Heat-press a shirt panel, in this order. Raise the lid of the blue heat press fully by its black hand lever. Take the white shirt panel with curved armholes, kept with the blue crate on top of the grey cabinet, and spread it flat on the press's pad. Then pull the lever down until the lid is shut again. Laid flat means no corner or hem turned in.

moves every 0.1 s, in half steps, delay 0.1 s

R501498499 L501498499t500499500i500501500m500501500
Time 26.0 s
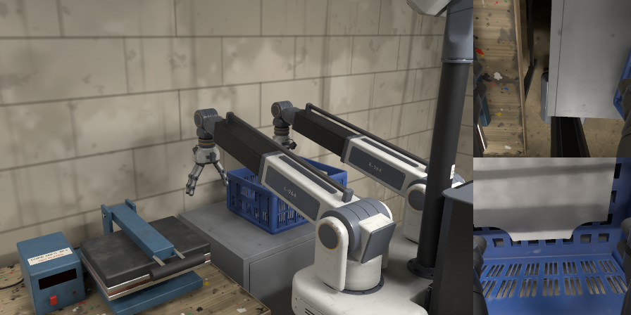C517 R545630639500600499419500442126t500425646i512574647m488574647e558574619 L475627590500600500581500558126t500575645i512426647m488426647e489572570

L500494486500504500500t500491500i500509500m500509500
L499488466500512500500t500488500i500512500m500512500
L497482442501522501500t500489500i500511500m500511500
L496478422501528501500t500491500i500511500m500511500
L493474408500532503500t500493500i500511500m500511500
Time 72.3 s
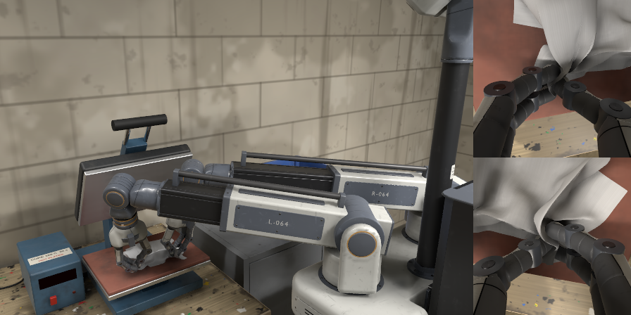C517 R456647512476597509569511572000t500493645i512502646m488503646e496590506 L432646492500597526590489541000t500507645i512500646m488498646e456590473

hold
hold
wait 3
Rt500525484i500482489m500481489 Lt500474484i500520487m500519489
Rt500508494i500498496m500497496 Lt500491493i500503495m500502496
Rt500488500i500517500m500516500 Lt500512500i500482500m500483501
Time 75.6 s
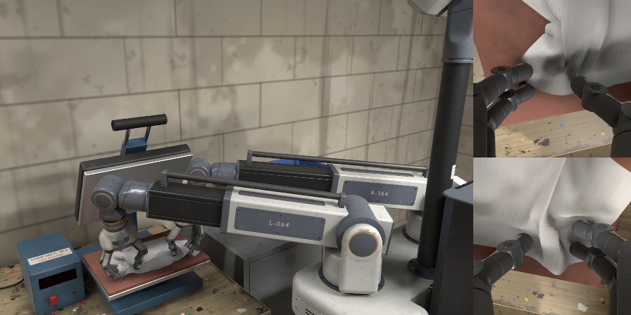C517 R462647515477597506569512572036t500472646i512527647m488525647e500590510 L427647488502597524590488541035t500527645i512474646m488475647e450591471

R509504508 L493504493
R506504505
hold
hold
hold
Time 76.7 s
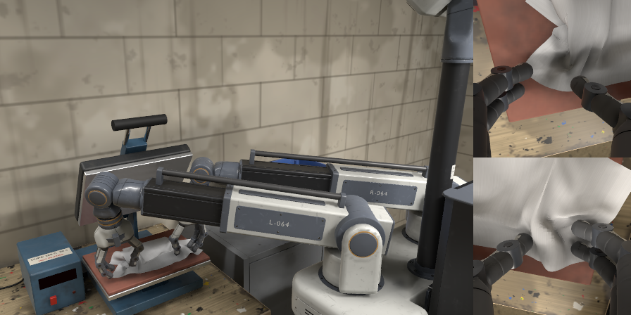C517 R463647516477597506569511572037t500472646i512527647m488526647e502590511 L425643488503596527590486541040t500527645i512474646m488465648e448588470

L512504531507500498500
L511510524506500500500
Rm500507502 L508514512
L503514506m500501500
L501508501
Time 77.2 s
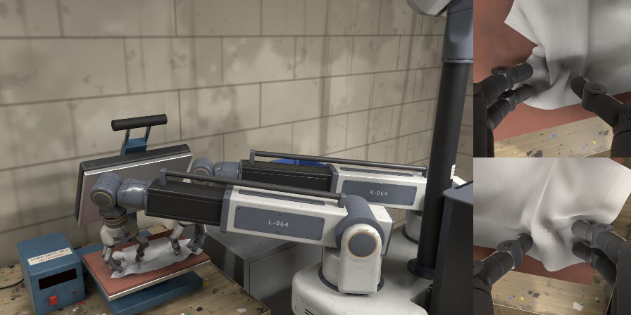C517 R463647516477597506569511572037t500472646i512527647m488528646e502590512 L427645494504595531590484540036t500527645i512474646m488473647e450590472

Rm500506502
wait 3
Rm500506503 L503500503
L503502503
R501504501m500505503
Rm500505502
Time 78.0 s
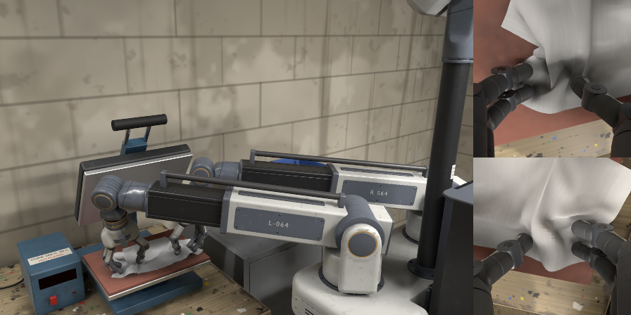C517 R463647517477597506569511572037t500472646i512527647m488527647e502590512 L427646494503595531590484540036t500527645i512474646m488474647e450591473

R501504501
L500502500
Rm500505501 L500502497
R504504501 L497502494m500499500
L495502490
R506504503m500505501 L492504488m500497501
L491504486m500495501
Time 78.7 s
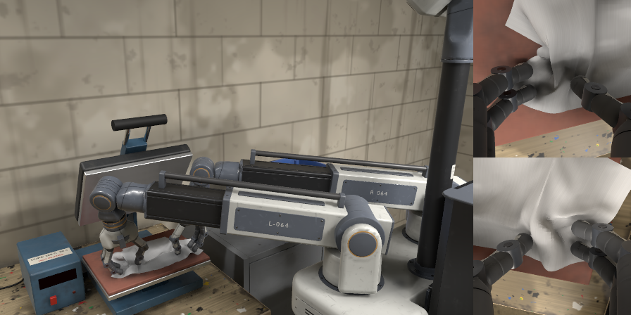C517 R464647517477597506569511572037t500472646i512527647m488526647e502590512 L426647493503595531590484540034t500527645i512474646m488477645e449592472

R507504501 L491504486m500494502
R507504501 L492504485m500492502
R507504501 L492506485m500491503
R506504503 L491506483m500490503
L491506486m500488504
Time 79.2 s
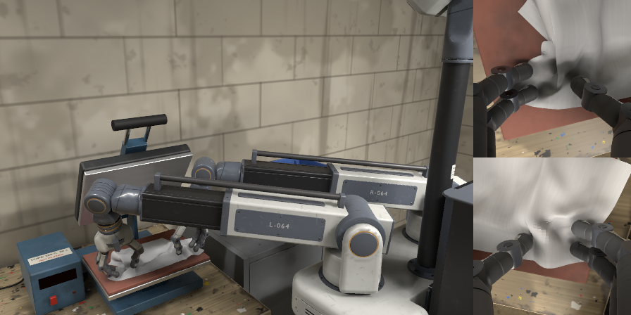C517 R465647517477597506569511572036t500472646i512527647m488525646e503590512 L424647490503595531590484540033t500527645i512474646m488479645e447592469

R504504501 L491506486m500487504
R506504503m500507502 L492508488m500486504
L494508489m500484504
L494508492m500483504
R501506501m500508502 L497506494m500482504
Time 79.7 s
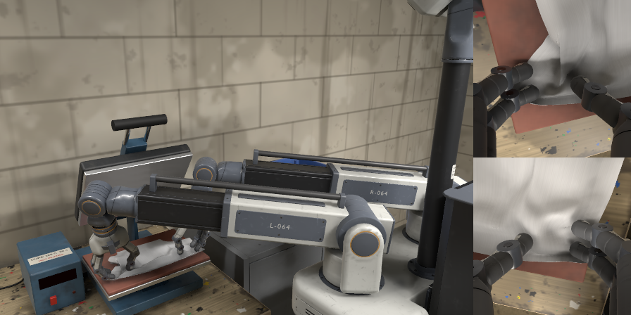C517 R466647517477597506569512572036t500472646i512527647m488525646e504590512 L422647487503595531590484540033t500527645i512474646m488480645e445592467

Lm500480505
R500504500 L501506499m500480505
R499504499 Lm500479504
Rm500509502 L500508500m500479504
Lm500479504
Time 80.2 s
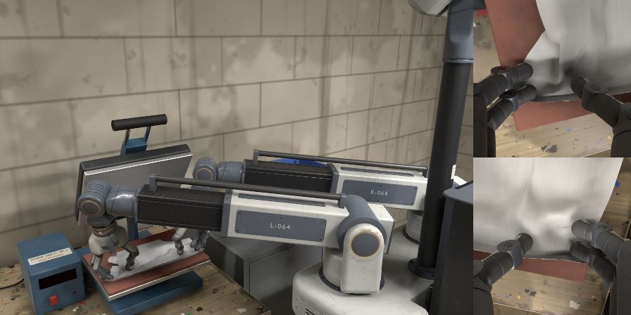C517 R465647517477597506569511572036t500472646i512527647m488526646e504590512 L422647487503595531590484540034t500527645i512474646m488477646e445592466

Lm500479504
Lm500478504
L500508500
L503506503m500477503
L504502504503498500500m500477503
L502494504506496500500
Rm500507502 L499486504511490500500
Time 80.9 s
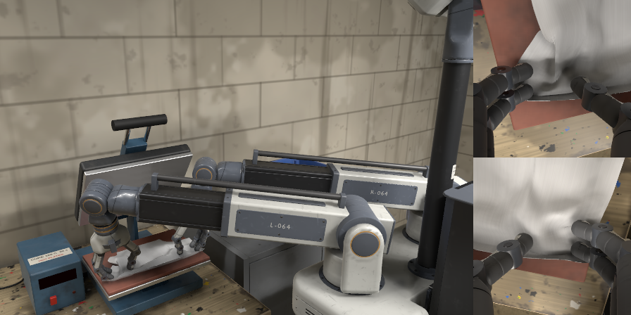C517 R465647517477597506569511572037t500472646i512527647m488526646e504590512 L423646487503595531590484540037t500527645i512474646m488472647e446591467

L499482507514484500500m500487501
L499482513518480501500m500496500
L498486517520478502500m500513498
L496492519520478502500m500518498
Rm500506502 L498494520520476502500m500516498
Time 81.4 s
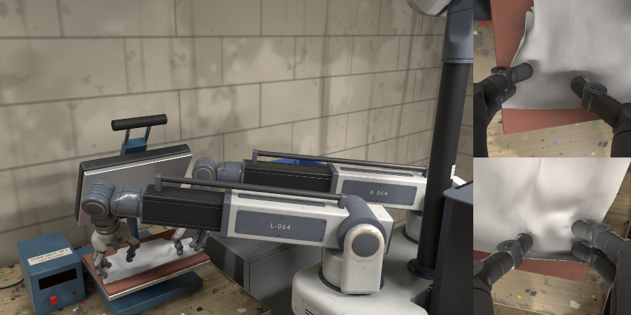C517 R465647517478597506569511572037t500472646i512527647m488527646e504590512 L422643490497590543584479550044t500527645i512474646m488457649e449591463

L498496520518478501500
L498498520518480501500m500504499
L496498519516482501500
L498498514513484501500
Rm500505502 L500496508507490501500m500501500
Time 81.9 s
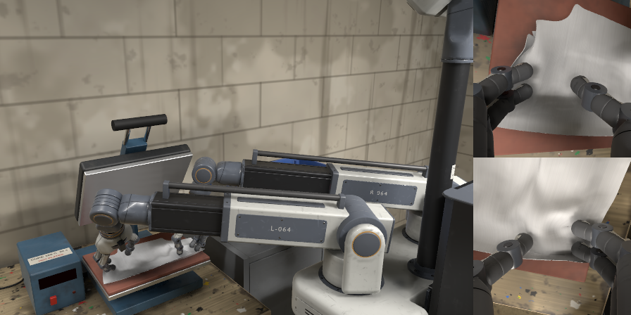C517 R465647517478597506569511572037t500472646i512527647m488527646e504590512 L421642495488583555575471560036t500527645i512474646m488473647e454594461

L502496504504496501500
hold
hold
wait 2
L495496506504500501500
Rm500505502 L490492510509502503500
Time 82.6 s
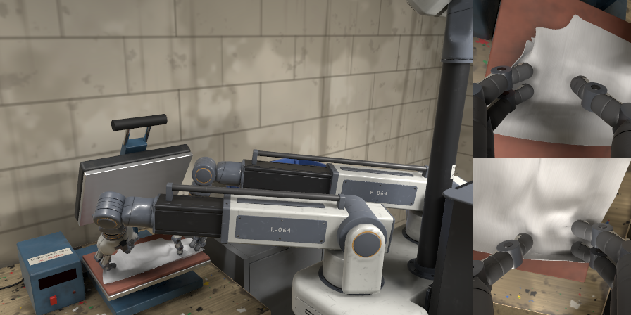C517 R465647517478597506569511572037t500472646i512527647m488527647e504590512 L421642496484580558571468563036t500527645i512474646m488474647e455595461

L486490515510502504500
L484492518512502505500
L484500518511504502500
L488508516510504501500
L493512513507502501500
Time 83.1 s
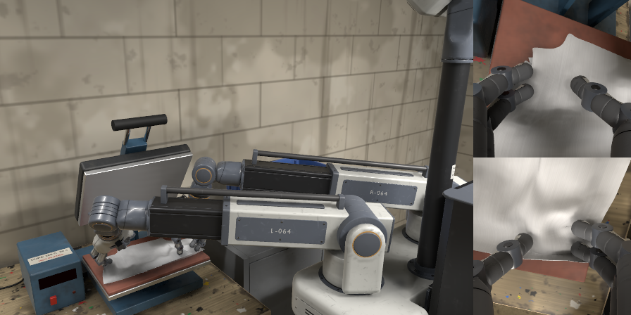C517 R465647517478597506569511572037t500472646i512527647m488526647e504590512 L417641500484574565573465558036t500527645i512474646m488474647e452597460

L498510511
Rm500504502 L500506506
hold
hold
L501498501
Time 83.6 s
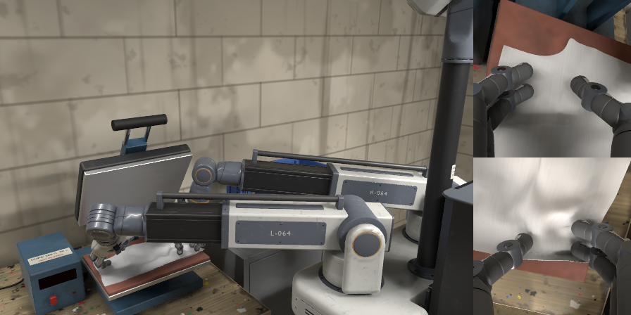C517 R465647517478597506569511572037t500472646i512527647m488526647e504590512 L415643502484572568574463557036t500527645i512474646m488474647e450600460

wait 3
L501500501
L502500504
L502500504
L502500504
L500502503
hold
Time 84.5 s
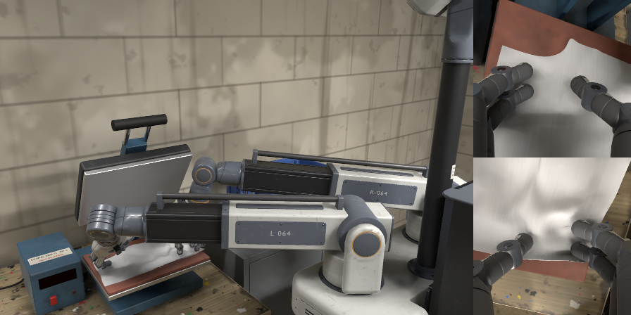C517 R465647517478597506569511572037t500472646i512527647m488526647e504590512 L415644503484572568574463557036t500527645i512474646m488474647e450601461

L497500500
L494500500
Rm500504501 L491502497
L491502495
L491502492
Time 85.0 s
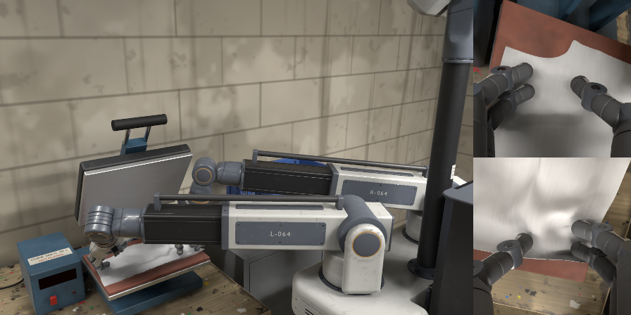C517 R465647517478597506569511572037t500472646i512527647m488526647e504590512 L414645503484572568574463557035t500527645i512474646m488476646e449602461

L490502493m500497500
L488502492m500496501
L490502493m500495501
L490502493m500494502
L491504495m500493502
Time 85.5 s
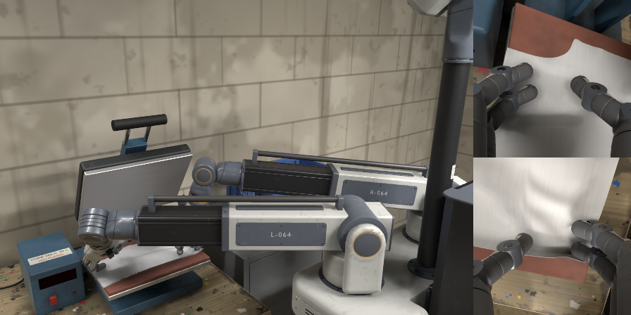C517 R465647517478597506569511572037t500472646i512527647m488526646e504590512 L411645501484572568574463557034t500527645i512474646m488478645e446602459

L493504496m500491502
hold
Lm500488503
Lm500487503
Lm500486503
Lm500485503
Lm500484503
Lm500484503
Lm500483503
hold
